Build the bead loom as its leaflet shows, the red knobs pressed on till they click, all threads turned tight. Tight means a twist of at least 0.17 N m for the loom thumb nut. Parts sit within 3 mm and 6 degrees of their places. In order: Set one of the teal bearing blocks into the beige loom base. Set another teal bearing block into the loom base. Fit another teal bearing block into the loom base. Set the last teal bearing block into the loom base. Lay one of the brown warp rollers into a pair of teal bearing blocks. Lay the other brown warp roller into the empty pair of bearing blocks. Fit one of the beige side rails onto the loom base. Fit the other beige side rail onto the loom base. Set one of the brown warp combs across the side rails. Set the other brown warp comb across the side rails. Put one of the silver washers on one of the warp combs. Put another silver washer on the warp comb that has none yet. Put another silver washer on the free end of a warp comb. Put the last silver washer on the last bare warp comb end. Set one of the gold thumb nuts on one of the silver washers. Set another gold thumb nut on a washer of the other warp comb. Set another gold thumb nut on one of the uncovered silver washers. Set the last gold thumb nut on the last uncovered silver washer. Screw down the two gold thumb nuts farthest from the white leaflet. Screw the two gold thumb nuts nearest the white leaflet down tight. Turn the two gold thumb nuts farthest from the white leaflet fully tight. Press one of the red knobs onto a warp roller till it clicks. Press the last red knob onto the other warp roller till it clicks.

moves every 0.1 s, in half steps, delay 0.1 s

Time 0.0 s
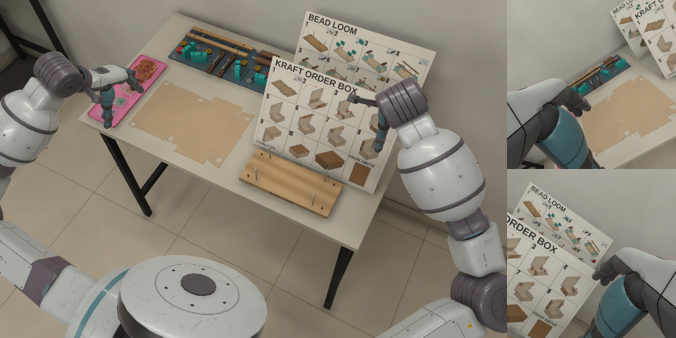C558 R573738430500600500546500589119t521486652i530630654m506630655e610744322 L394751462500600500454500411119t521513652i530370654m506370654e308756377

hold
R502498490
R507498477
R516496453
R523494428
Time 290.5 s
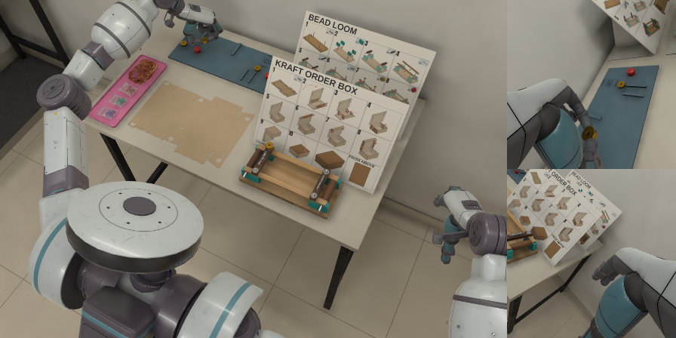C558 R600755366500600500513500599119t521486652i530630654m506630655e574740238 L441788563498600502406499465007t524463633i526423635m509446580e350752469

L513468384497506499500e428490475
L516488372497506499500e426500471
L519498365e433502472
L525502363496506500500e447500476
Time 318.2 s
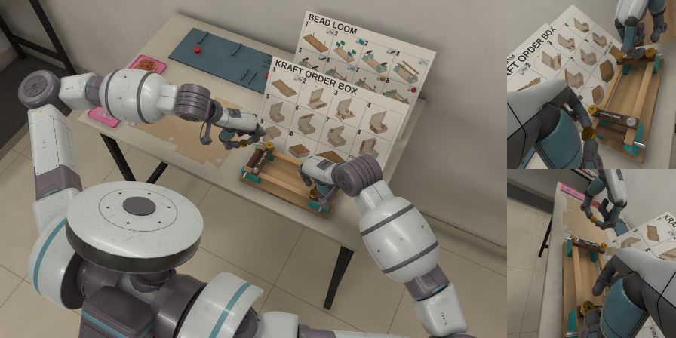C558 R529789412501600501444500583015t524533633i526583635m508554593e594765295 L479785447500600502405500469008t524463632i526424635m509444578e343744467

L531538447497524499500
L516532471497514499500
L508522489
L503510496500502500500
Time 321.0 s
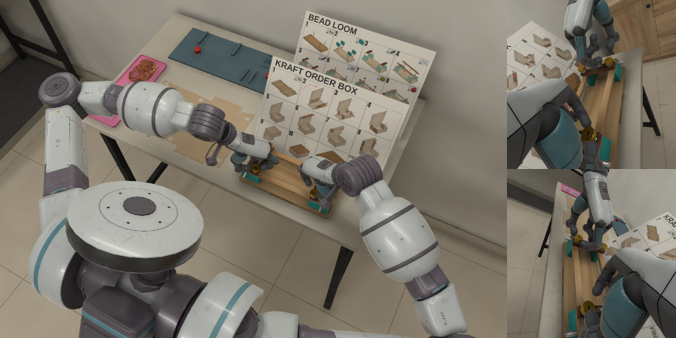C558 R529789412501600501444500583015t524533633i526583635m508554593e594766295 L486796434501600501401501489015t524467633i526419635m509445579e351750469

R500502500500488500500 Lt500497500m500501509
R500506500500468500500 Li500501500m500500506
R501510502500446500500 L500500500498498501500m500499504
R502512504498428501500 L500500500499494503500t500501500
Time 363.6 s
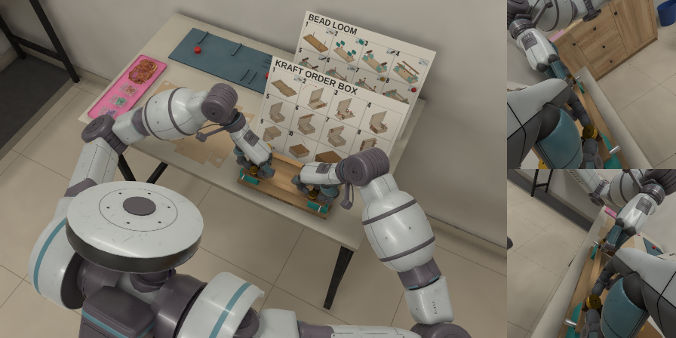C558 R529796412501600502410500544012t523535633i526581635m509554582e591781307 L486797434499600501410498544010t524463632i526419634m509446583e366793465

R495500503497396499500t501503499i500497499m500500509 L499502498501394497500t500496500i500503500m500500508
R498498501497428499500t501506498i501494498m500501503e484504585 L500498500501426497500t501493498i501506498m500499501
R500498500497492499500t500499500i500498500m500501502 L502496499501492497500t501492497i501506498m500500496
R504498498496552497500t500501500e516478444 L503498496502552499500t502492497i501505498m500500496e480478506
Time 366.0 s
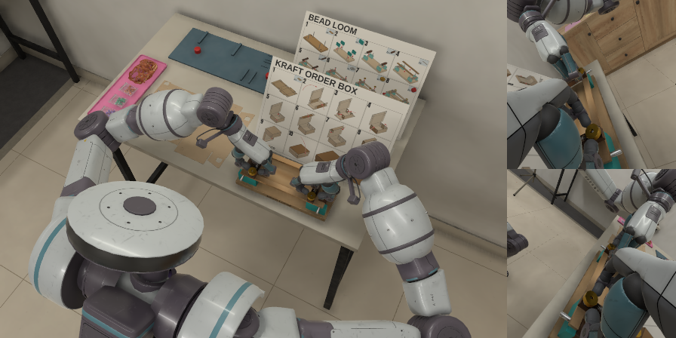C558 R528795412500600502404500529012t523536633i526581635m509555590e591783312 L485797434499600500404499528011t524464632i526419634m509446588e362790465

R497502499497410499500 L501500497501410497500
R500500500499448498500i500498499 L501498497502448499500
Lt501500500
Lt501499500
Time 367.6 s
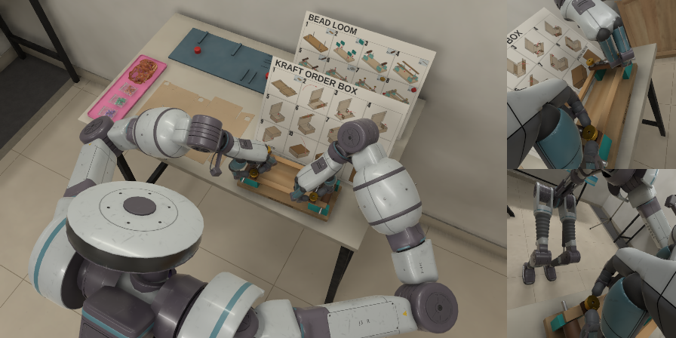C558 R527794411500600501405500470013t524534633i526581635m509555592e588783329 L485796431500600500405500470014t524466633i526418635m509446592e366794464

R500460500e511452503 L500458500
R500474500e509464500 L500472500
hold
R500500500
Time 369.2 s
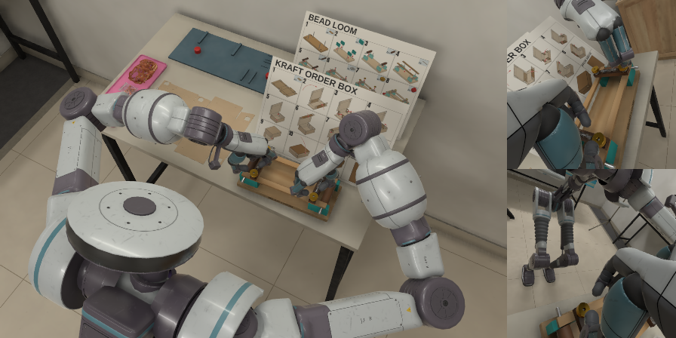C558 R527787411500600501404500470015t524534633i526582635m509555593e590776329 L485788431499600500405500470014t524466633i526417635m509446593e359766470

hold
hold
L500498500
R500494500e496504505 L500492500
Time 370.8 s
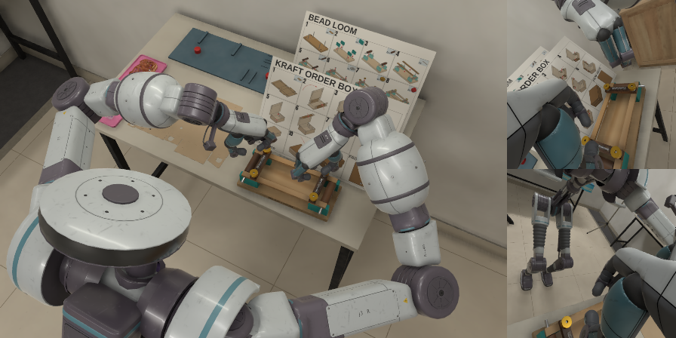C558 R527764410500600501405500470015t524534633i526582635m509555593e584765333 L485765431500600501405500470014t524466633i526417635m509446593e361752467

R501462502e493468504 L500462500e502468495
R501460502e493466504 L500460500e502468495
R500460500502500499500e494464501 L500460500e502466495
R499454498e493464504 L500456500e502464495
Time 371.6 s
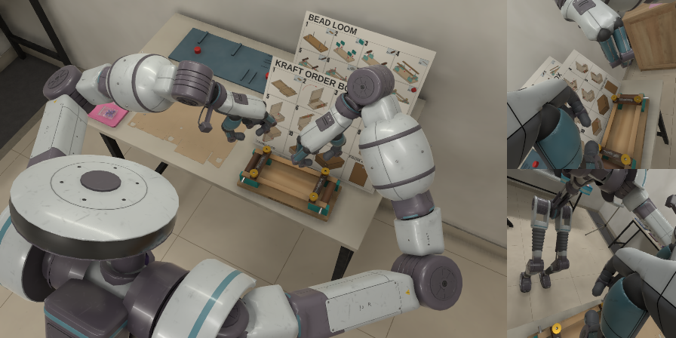C558 R527747410500600502404501470015t524534633i526582635m509555593e581751334 L485748431500600501405500470014t524466633i526417635m509446593e361738464

R500456500e492460502 L500456500502500499500e501462493
R500456500e491460500 L500456500e498460492
R500456500e493458499 L500456500e497458490
R500458500e492458498 L500456500e497458490
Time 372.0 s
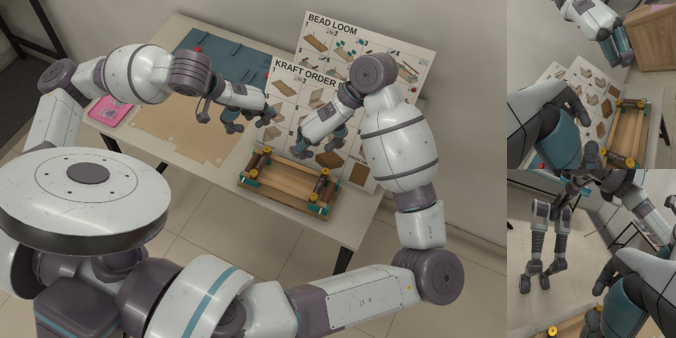C558 R527738411500600502405501470015t524534633i526582635m509555593e580743335 L485739431501600501405501470014t524466633i526417635m509446593e361730463

R500454500e490456498 L500454500e499458489
R500454500e490456498 L500454500e498458488
R499456498e489456497 L500456500e495458487
R499460498e486456496 L499458498e494460485
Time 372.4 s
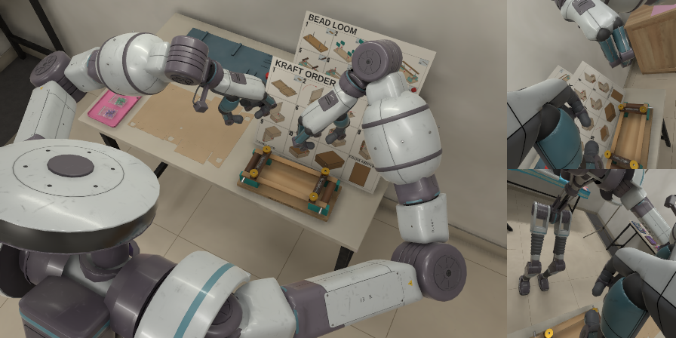C558 R527728411500600502404501470015t524534633i526582635m509555593e578734334 L485729431500600501405501470014t524466633i526417635m509446593e361721461

R500458500e486454496 L501458497e495458482
R500462500e485454492 L502462499e494460480
R500470500e485454488 L500472500e490464476
R498482501e486462487 L498482501498500501500e489476479
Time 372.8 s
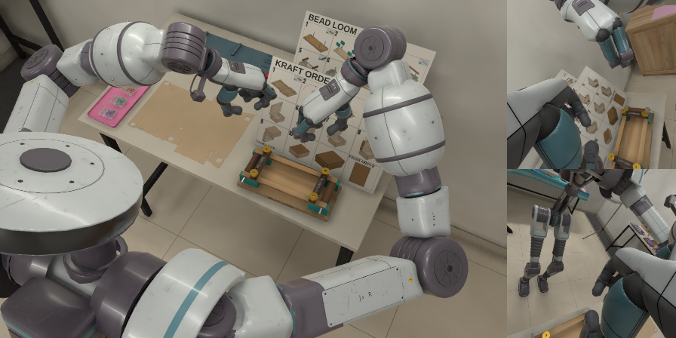C558 R527720410500600502404501470015t524534633i526582635m509555593e575725333 L485721431500600501405501470014t524466633i526417635m509446593e360713457

R499492503498500501500e492478493 Le494492485
R501506502 L501506502498500501500
hold
hold
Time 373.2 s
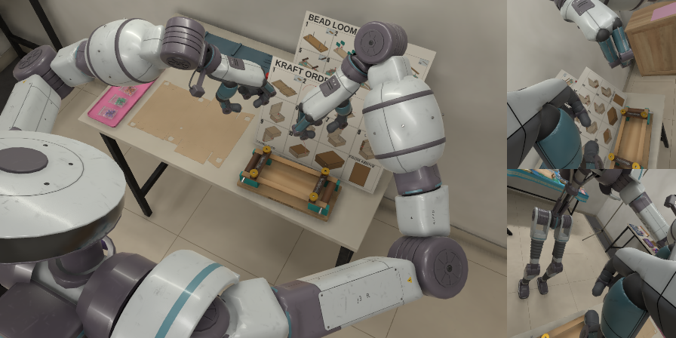C558 R527718410500600501405500470015t524534633i526582635m509555593e573720331 L484719431500600500405500470014t524466633i526417635m509446593e358711454

hold
hold
R503508505500508500500t501499500i500501500e508486489 L504510507500502500500t500501500
R509526518500516500500e517476473 L509526518
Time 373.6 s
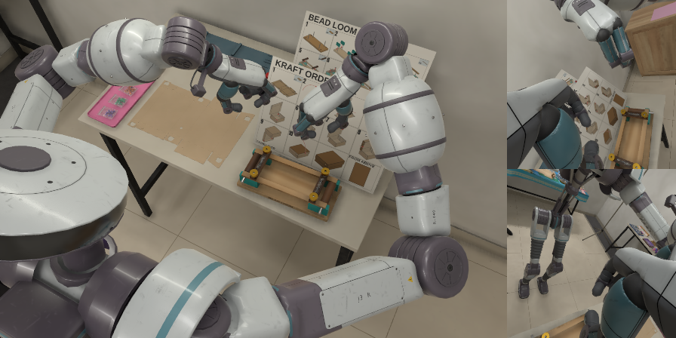C558 R528718411500600501405500470015t524534633i526582635m509555593e573720331 L485719431500600500405500470014t524466633i526417635m509446593e359711454

R520550533500530500500t500499500e525468457 L518550534500506500500
R526570541502542499500e520488456 L522568542500508500500
R528586540502548499500e510514454 L523586544500510500500
R524596537503552501500e503534451 L521594539501510497500
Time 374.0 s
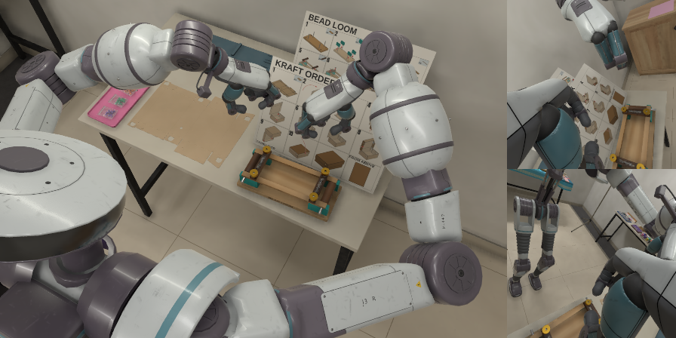C558 R531728416500600500401500489016t524533633i526583635m509555593e577716325 L488729437499600500403499474015t524467633i526417635m509446593e358715452

R520600530503554501500e501544445 L516602530501512497500
R514606522503554501500e494556442 L512606523502512499500
R512610519504554498500 L512608519502512499500
R512610519504556498500 L513608520502510499500
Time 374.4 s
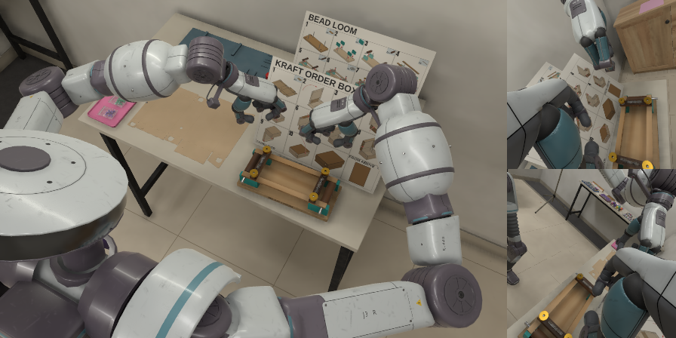C558 R535748423500600500403500525016t524533633i526583635m509555593e577724315 L491750443499600500402499482015t524467633i526417635m509446593e356725449

R512612519503556501500 L510612519502510499500
R512612519503556501500 L510610519502510499500
R511606517504552498500 L509604520501510497500
R508596516504548498500 L508594519501510497500
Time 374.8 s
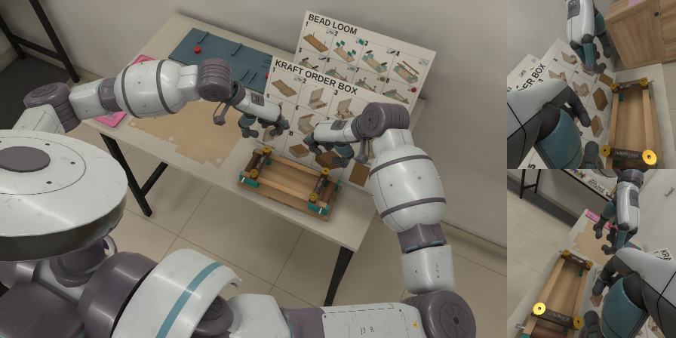C558 R537768426500600500417501556016t524533633i526583635m509555593e575733305 L493770446499600500401499489015t524467633i526417635m509446593e355734445

R507574512503536501500 L505574513502508499500
R505550509503526501500 L505548509
R503526505 L505520504500502500500
R500510500
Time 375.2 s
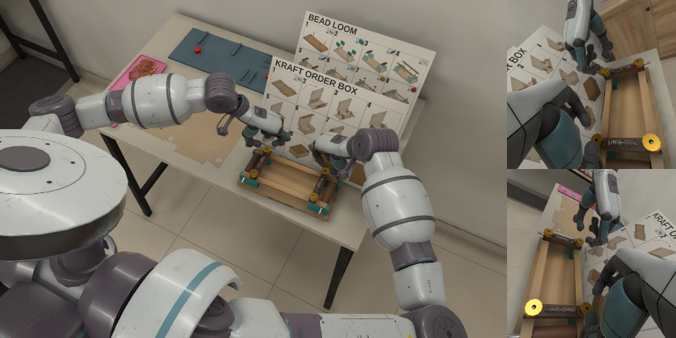C558 R539787429500600500439500579016t524533633i526583635m509555593e572739300 L495788450500600501400500495015t524467633i526417635m509446593e356740442

L500500500
hold
R500502500500498500500 L499502498500498500500
R500504500499482498500 L498508501500488500500
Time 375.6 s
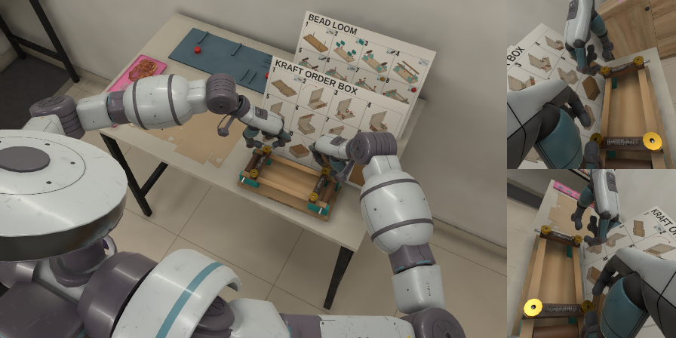C558 R539788429501600501440500580016t524533633i526583635m509555593e572740299 L495789450500600501400500496015t524467633i526417635m509446593e356741441

R499506503499460498500 L496518502500478500500t500499500e492510493
R498510505500438500500 L496526502498470501500
R501512506500424500500t500501500 L496526502500468500500
R500514504499416498500t500502500i500498500m500500499 L498522501500472500500
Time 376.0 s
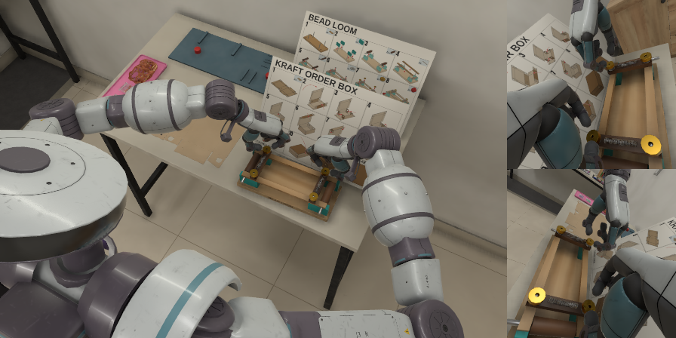C558 R539789429501600501427500568016t524533633i526583635m509555593e571740305 L495792450500600500401500486014t524467633i526417635m509446593e355743440

R497514504499414498500t500501500i500499500m499500500e484490590 L500514500500482500500
R496514502497414499500t500502500i500498500m500500499 L500504500500490500500
R496514502497416499500t500500501i500501500m500500501
R496512502497428499500
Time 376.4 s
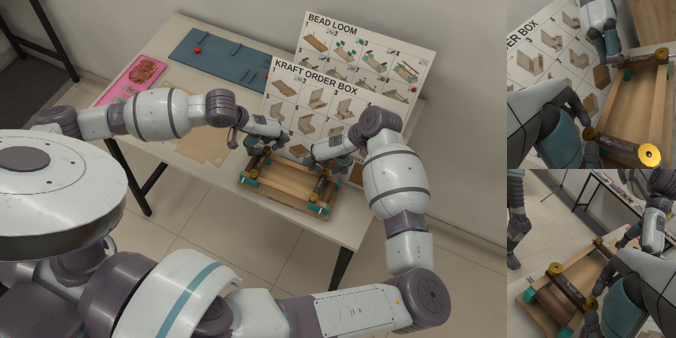C558 R539792430501600502400501509014t524534633i526582635m508555592e568739321 L494795450500600499405500468014t524466633i526417635m509446593e355746438

R496508502497446499500t500499500
R500504500498470496500
R499502498498488496500
R502498499499498498500
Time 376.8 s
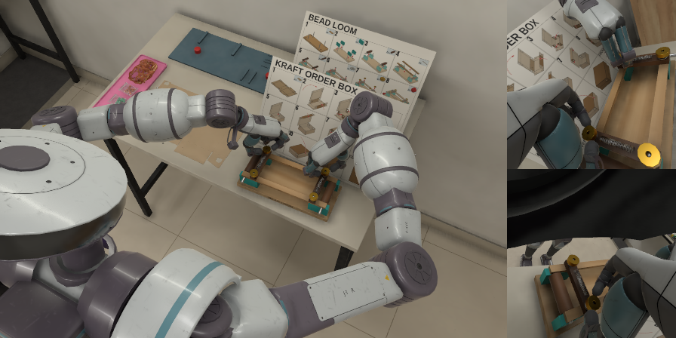C558 R538794430500600502404500471015t524534634i526583635m509555593e564738333 L494796450500600500405500468014t524466633i526417635m509446593e355747438

hold
Rt500502500i500499501 Lt500499500i500502500
R500500500500502500500t500505500i500496501 L500500500500502500500t500496500i500504500
R502500499500508500500t500502499i500498499m500500499 L500500500500508500500t500498499i500502499m500500499
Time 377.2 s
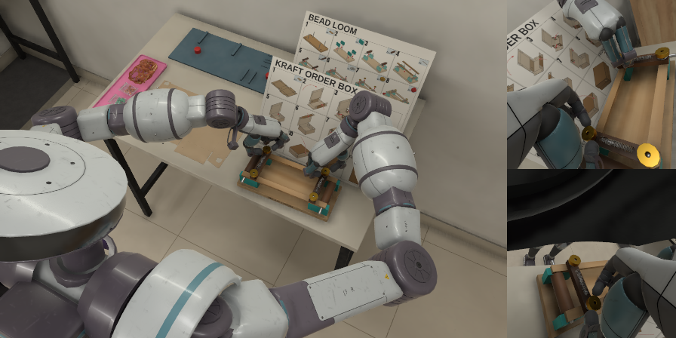C558 R538794430501600501405501469015t524534633i526583635m509555593e564738333 L494796450500600500405500468014t524466633i526418635m509446593e355747438

R502500499500530500500t500499500i500499500 L502500499500530500500t500501500i500501500m500499500
R504500500500554500500i500498500e517506450 L502500499500554500500t500498500i500502500
R504502498500570500500t501502499i501495499m500500498 L502498499500570500500t500499500i500503499m500500499e511448533
R504500498501576502500t501506498i501492497m500499496 L502498499500576500500t500496498i501506497m500501496
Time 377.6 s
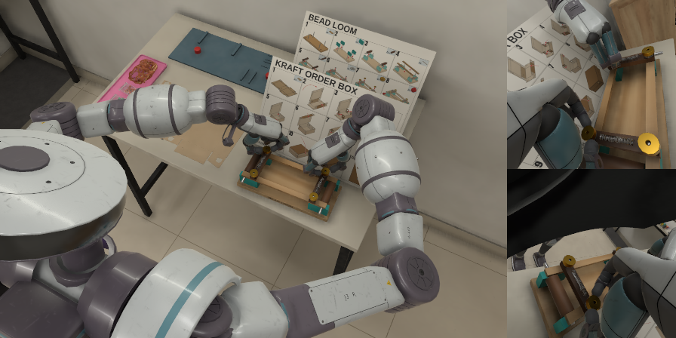C558 R538794430502600501401502488012t524535633i526580635m509555592e566739328 L494796450499600500401499487011t524464633i526420635m509445593e355743440

R504500498501580502500t501507497 L503498501499580498500t500494497i501508496
R506500499503582501500t500507498i501492497m500500496 L504498498497584499500m500500496
R505500497503586501500m500500496 L502498499498586501500t500494499i501507498m500500496
R505498497503588501500m500500496 L504498498500586500500i501508498m500500496e579482512
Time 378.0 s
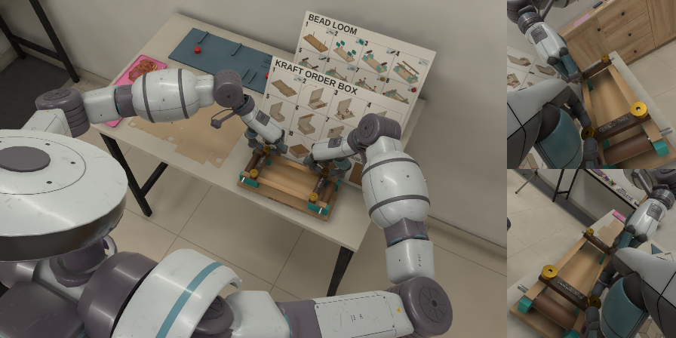C558 R539795430502600499409502541007t525538632i526578635m509554588e569741313 L495796450500600501409499542007t524461632i526422634m509446589e362737444

R504500498503586501500t500505498i501493497m500500496 L505498497500586500500t501495498m500500496
R504500498503578501500t501502499i501496499m500500499 L505498497500578500500t501497499i501504499m500500499
R502500499503564501500t501500500i500499500m500500502 L503500496499564503500t500500499i500500499m500500502
R502500499503526501500t500499500i500501500m500500503 L501498497499526503500i500499499m500500503
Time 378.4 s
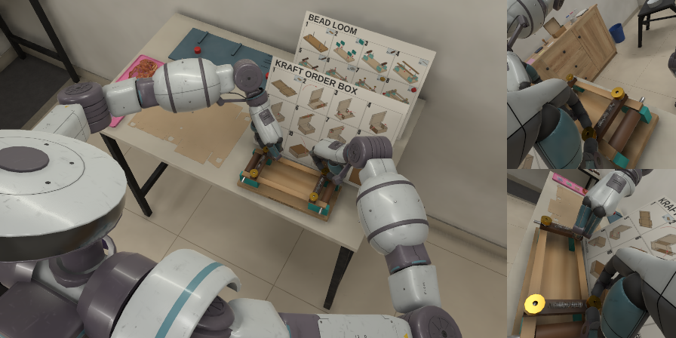C558 R539794430502600499447502585008t524538632i526578635m509554583e571741299 L495796450501600501448500585008t525462633i526423635m509446584e378734446

R500500500503474501500 L500500500499474503500t500500499i500498499
R500502500502434499500i500501499 L496502502499434503500e432508500
R498500501500416500500t500499500 L495500503501414502500
R498500501500410500500 L496498502500408500500
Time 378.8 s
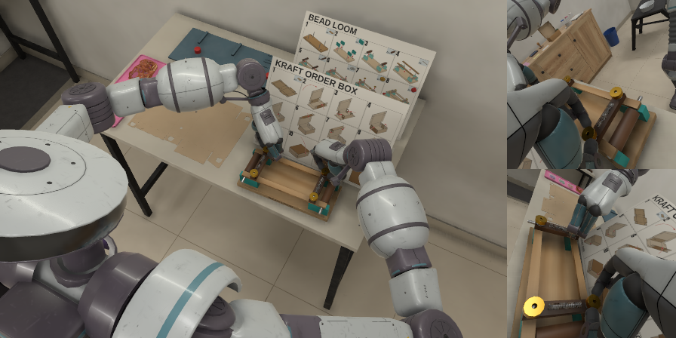C558 R539794430502600500441501581010t524537632i526580635m509554586e571741300 L495796450500600500441499581010t524463632i526420634m509446587e376734446

R498498501500408500500 L497500499499408498500e417520485
R496498502498406501500 L497500499499408498500e431554464
R496500502497408499500t500502501i499500500m500500507 L496502497501410497500t500499501i500499501m500500506e449594439
R497500504497410499500t500501500i500499500m500500506 L497502499501410497500t500498500i500502500m500500505e470610426
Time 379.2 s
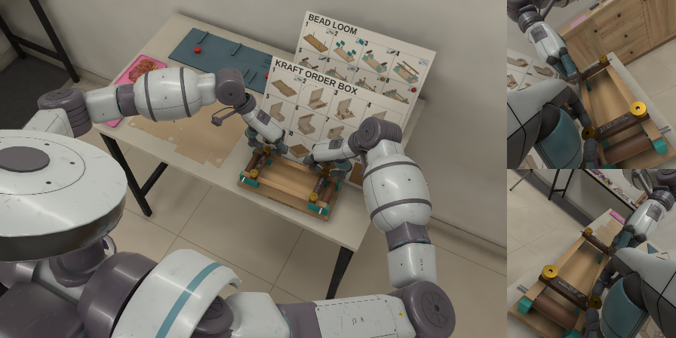C558 R539795430502600502404501529011t524536632i526581635m509554586e569740315 L495796450498600500405498530010t524463632i526420634m509446587e361739443

R496498502497412499500t500504499i501496499m500500501 L497500499502410499500t500495499i500505498m500499500
R496496502497452499500t500506498i501493498m500500496 L500498500502450499500t500493498i501508497m500500496
R500498500497512499500t500507497i501493497 L501498502504512498500
R502500499497560499500t500508497i501494497m500500496e517506446 L501498502502560499500t501493498m500500496
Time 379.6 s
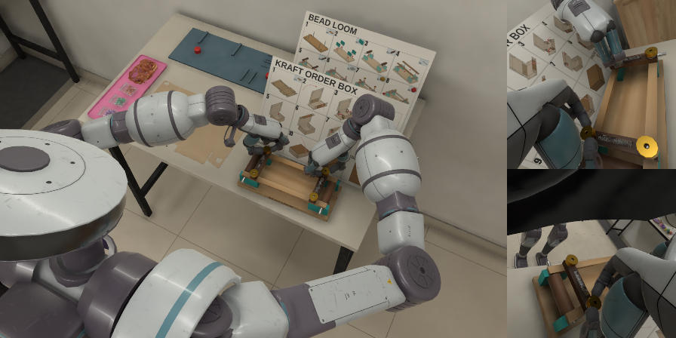C558 R538794430500600502403501476008t525538633i526579635m509554589e565738330 L494796450499600499403499477007t524461632i526421634m509446589e357755432

R504500498498580501500i501494498m500500496 L503498501502580499500m500500496
R504500498500588500500m500500496 L503498501499586498500m500500496
R504500498500592500500m500500496 L503498501499590498500m500500496
R504500498503594501500t502505498m500500496 L504496500500594500500t500495498i501506498m500500496
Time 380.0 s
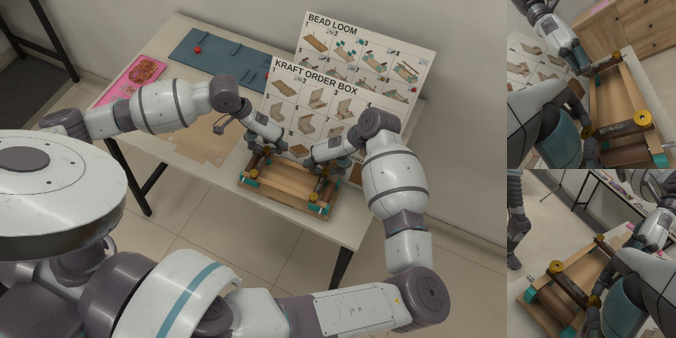C558 R539795430502600500403502525007t523539632i526579635m509554584e569740317 L494796450499600501403499525007t525460632i526421635m509446584e360748438

R504500498503594501500i501495498 L505498497500594500500
R503500496503590501500t501504499m500501498 L505498497498590501500t500496498i501505498m500499498
R501500497503578501500t500502499i500498499m500501500e500510441 L504498495498578501500t500498499i500502499m500499500
R502500499504562500500t499500500i499500500m500500502 L504498495499562503500t500499500i500499500m500500501
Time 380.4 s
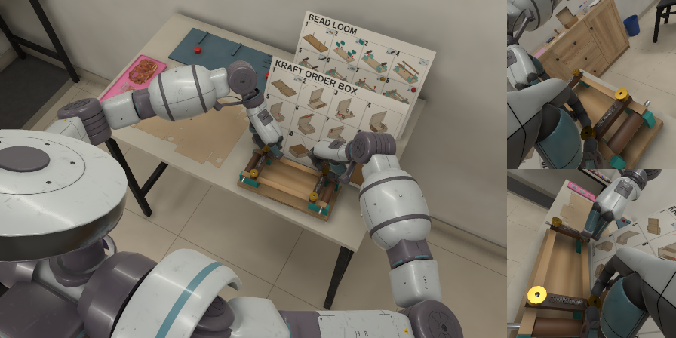C558 R539794430502600499438502579007t524539633i526579635m509554580e571740301 L495796450501600501438500578007t525461633i526421635m509446580e375743441

R500500500504516500500t500499500m500499502 L503498496501516502500t500499500m500501502
R500500500502462499500i500501500 L502498499499462503500t500500499i500498500
R500500500500424500500t500499500i500501500 L496500502499426503500t500500499
R496500502500412500500 L496500502498412501500
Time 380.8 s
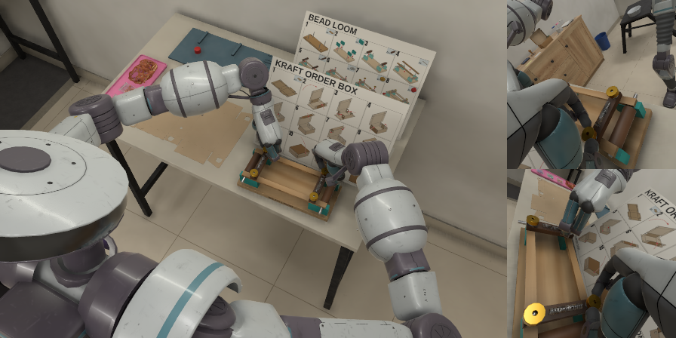C558 R539794430502600500449501586009t524538633i526581635m509554582e571741298 L495796450500600501449499586010t525463633i526420635m509446581e380742442

R496500502500408500500 L496500500500408500500
R499498503498406501500i500499499 L496500497499406498500e427558457
R499498503497404499500 L496500497501406497500e446582436
R496500502497404499500t501501500i500499500m500500511 L497504499501404497500i500503500m500500511
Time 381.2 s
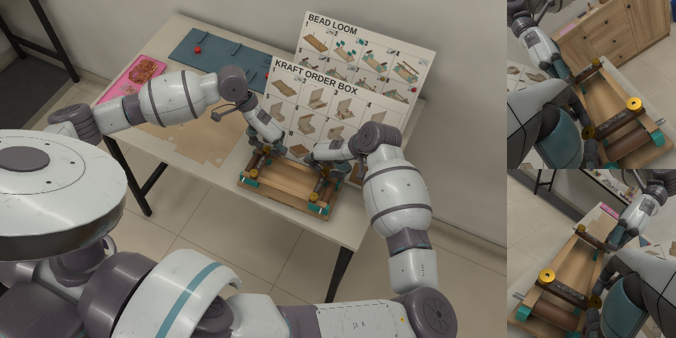C558 R539794430501600502408501540010t524537633i526582635m509554582e570740312 L495795450499600500408499540010t525463633i526419635m509446582e365749437

R495498503497404499500t501504499i501496499m500500509 L498500501502404499500t500498499i500503499m500500510e473558449
R496498502497424499500t501506498i501494498m500501502 L500498500502424499500t500495499i501505498m500499504
R498500501497484499500t501507497i501493497m500500496 L501500497502482499500t500492498i501507497m500500496
R500500500497544499500 L500498500504542498500
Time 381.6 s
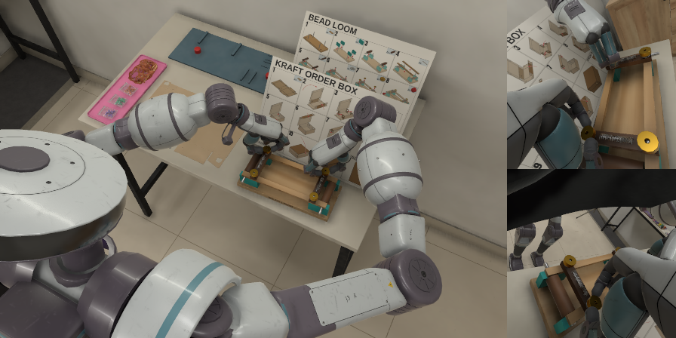C558 R538794430500600502401501483008t525538633i526580635m509554591e565738330 L494796450499600499401499484009t525462632i526420635m509446591e359762427

R502500499497580499500t500507497m500500496 L501498502502578499500i501506498m500500496
R504498498500590500500t500507498m500500496e522508409 L503498501500590500500m500500496
R504498498500596500500m500500496 L503498501499596498500t500494498i501507498m500500496
R504500498502598499500i501494498m500500496 L504498500499598498500m500500496
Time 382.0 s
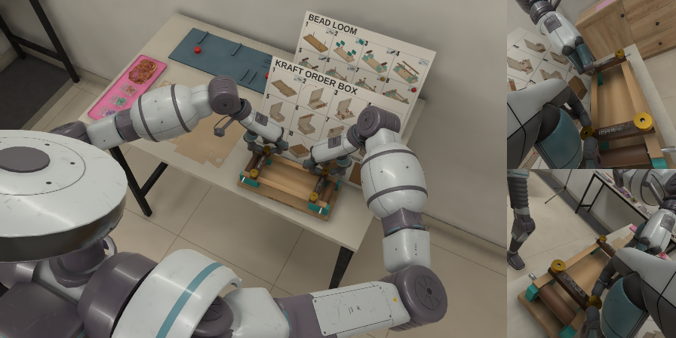C558 R539795430502600500402502522007t524539632i526579634m509554584e568740318 L494796450499600501402499521006t525460633i526421635m509446584e362755432

R504500498503596501500 L504498500498596501500
R504500498503590501500m500501498 L506498499498592501500t500495498i501506498m500499498
R502500499503578501500t500503499i500497499m500501500 L505498497498580501500t500498499i500503499
R502500499504564500500t500499500i500499500m500500501 L504498495498566501500t500499500i500499500m500500501
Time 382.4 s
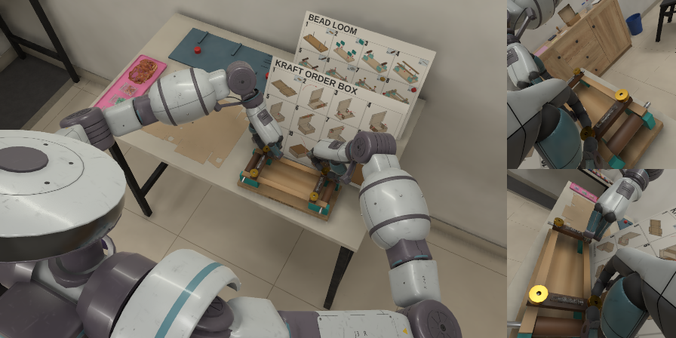C558 R539794430502600499437502577007t524540632i526579634m509554580e571741302 L495796450500600501436499577006t524460633i526421635m509446580e376748438

R502500499504544500500i500501500 L504498495501544502500t500499500
Rt500499500 L504498495501522502500t500500499i500499500
R500500500500506500500i500501500 Lt500500499i500499500
hold
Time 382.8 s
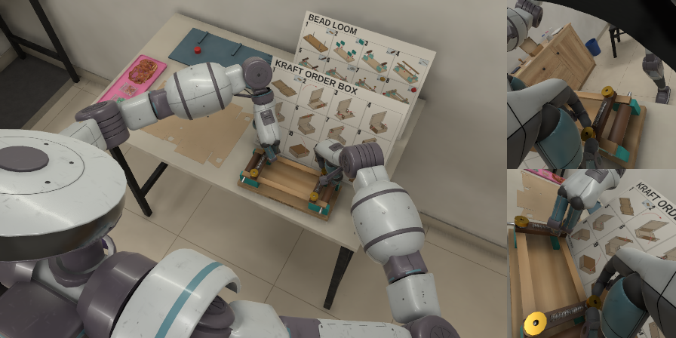C558 R539794430501600500465500594009t524538633i526580635m509554581e571742295 L495796450501600501465499594009t525463634i526420635m509446581e386745439

L502500499t499499499
hold
L502500499
L501502502
R499502503500484500500e512482510 L500502504500484500500t500498499
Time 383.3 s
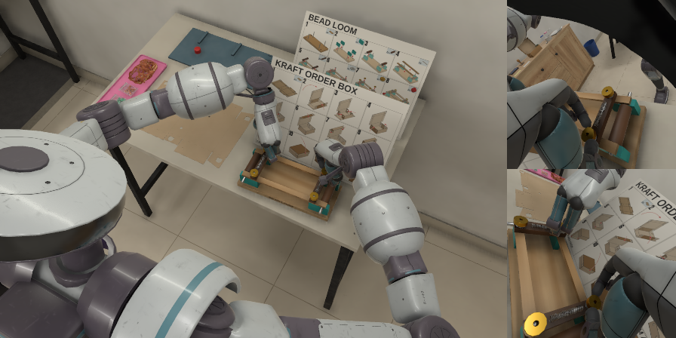C558 R539794430502600500466501594010t524537633i526581635m509554581e571742295 L495796450500600501465499594011t525464633i526419635m509446581e386745440

R499502503500454500500i500500499 L500500504500454500500
R501500502500430500500 L497500504498430501500
R499498503500416500500 L495498503500416500500t500498500
R499498503500410500500i500499500 L494500501500410500500e411526481
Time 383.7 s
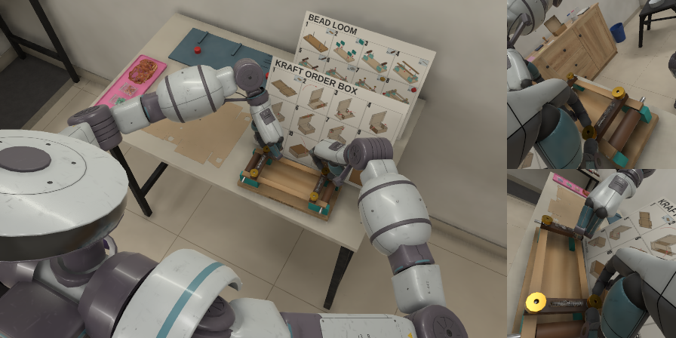C558 R539795430502600501436501577010t524537633i526581634m509554581e573739300 L495796451499600500436499576010t525463632i526419635m509446581e379748438

R496500502498406501500 L494500501499408498500t500500501
R496500502498406501500 L496500502499408498500t500501500e431542464
R497500504497404499500i499501501m500500512 L498502501501406497500i500502499m500500511e450564445
R496500502497404499500i500499500 L497502499501404497500t500497499i501505498m500500509
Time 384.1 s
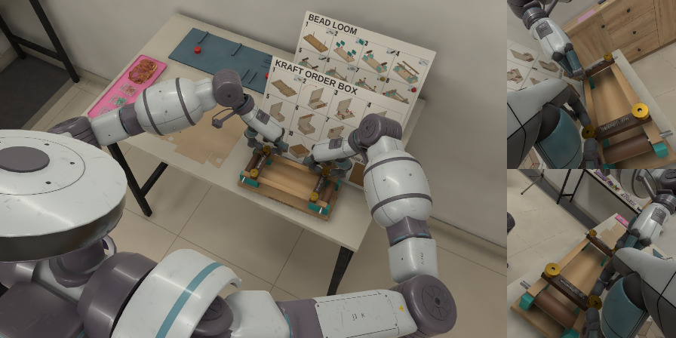C558 R539795430501600502403501522010t524537633i526581634m509554581e570738315 L495796451498600500403498522010t524462633i526418635m509446582e364754434

R495498503497408499500t501504499i501496499m500501505 L497500499501408497500t500494498i501507497m500499502
R496498502497458499500t501508497i501493497m500500496 L498498501502458499500t501493498i501507498m500500496
R499500503497522499500i501494498m500500496e507498487 L500498500504522498500i501507498
R504500498497568499500m500500496 L501498502504570498500t501494498m500500496
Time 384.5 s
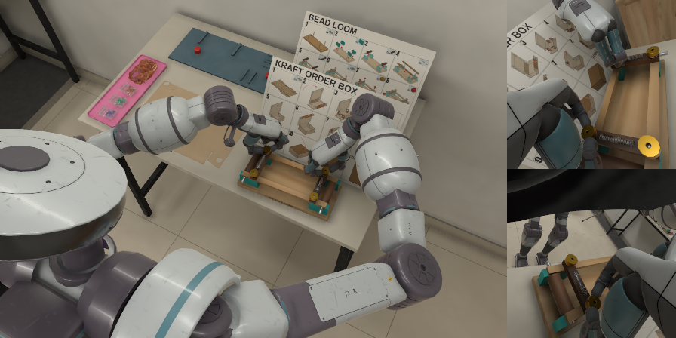C558 R538795431500600502403501476008t525538633i526579634m509554589e566737331 L494796451500600499403499476007t524461632i526421634m509446587e360764425

R503500496498588501500t500505498i500497499m500500496 L502498499502588499500t500493497m500500496
R504500498500594500500i501496499m500500496 L503498501500594500500m500500496e546460536
R503500496503598501500t501506498i501495498m500500496 L502498499498598501500t500494498m500500496
R503500496503598501500t501507498i501494498m500500496 L502498499498598501500t501496499i501506498m500499497
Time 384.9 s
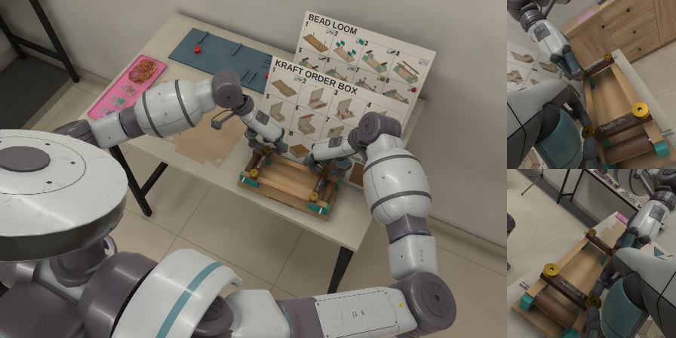C558 R539795430502600500405502531007t524539632i526579634m509554584e570738316 L495796451500600501405499531007t524460632i526421635m509446582e364756432

R503500496503592501500m500501497 L504498498500594500500i501505498
R502500499503584501500t501505499i501495499 L503498496500586500500t501497499i501504499
R500500500504570500500t500501500i500499500m500500501e498512449 L503498496499570503500t500499500i500501500m500500501
R500500500504546500500t500499500i500501500m500499502 L501498497499546503500t500500499i500499500m500501501
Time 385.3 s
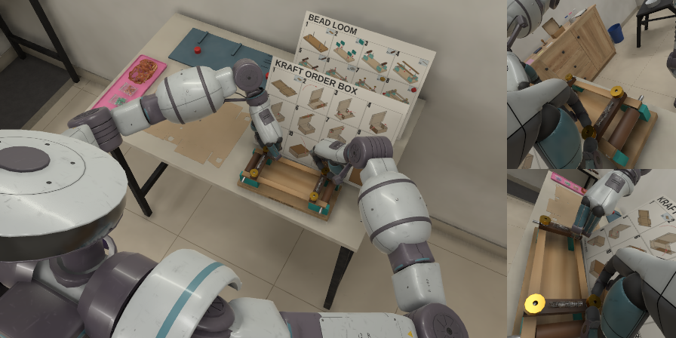C558 R539795430502600499448502586008t524539633i527579634m509555580e573738300 L495796450501600501449499586008t524461633i526420635m509445579e379749437

R500500500502494499500 L500498500499494503500t500500499
R500500500500448500500t500499499 L496500502499448503500t500500499
R499500503500420500500 L496502505500420500500t500500499i500499500
R497500504500410500500 L495500503500410500500
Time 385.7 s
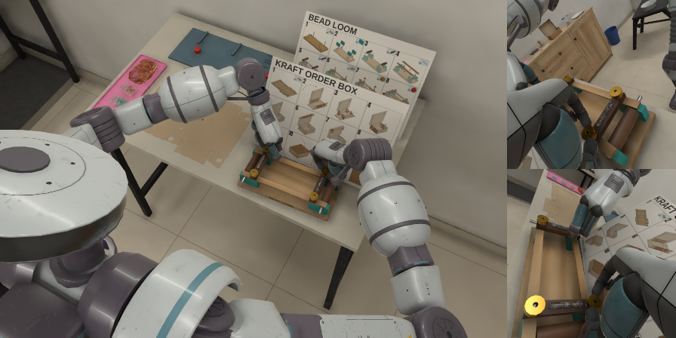C558 R539795430502600500440501580010t524538633i526581635m509554582e572739299 L495796450499600501440499580009t524462633i526419635m509446580e381748438

R496500502500406500500i500500499 L496500502499406498500
R496498502498406501500 L496498502501404497500i500500499
R496500502497404499500t500500501i499501501m500500511 L496500500501404497500t500501501m500500510
R495498503497404499500i499500501 L497500499501404497500t500500501i500501500m500500512
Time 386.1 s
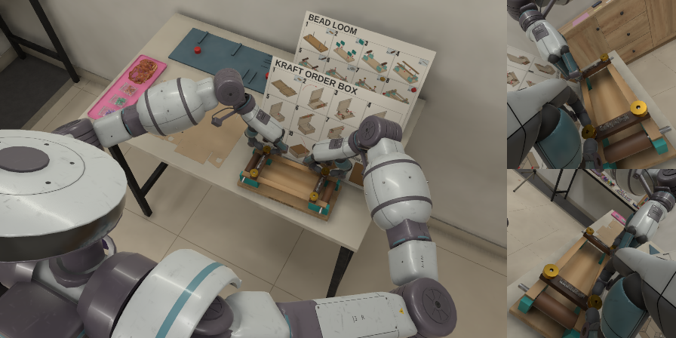C558 R539795430501600502404501527011t524537632i526582634m509554582e570739314 L494796451498600500404498527010t524463632i526418635m509446581e365755433

R495498503497404499500t500504499i500497499m500501506 L499500498501404497500t500497500i500504499m500499508
R496498502497440499500t501507498i501493498m500500497 L500500500501440497500t501494498i501507498m500499498
R500498500497502499500t501508497i501493497e503494505 L500498500501502497500t501493497i501508497m500500496
R502500499497556499500i501495498m500500496e519502449 L501496502502556499500m500500496
